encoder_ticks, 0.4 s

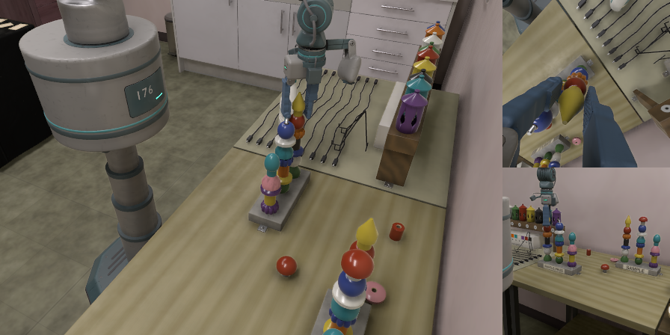R joints -14 49 103 0 28 68, 563 133 233, 0 0 -100, 80 60 0, 40. Torso joints 412. Base. Camera 829 -688 731, -36 69 -62, 89 46 0
1887,2605,3216,2044,2368,2819,40,412,0,0,2048

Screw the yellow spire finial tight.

1875,2595,3243,2052,2353,2252,40,412,0,0,2048
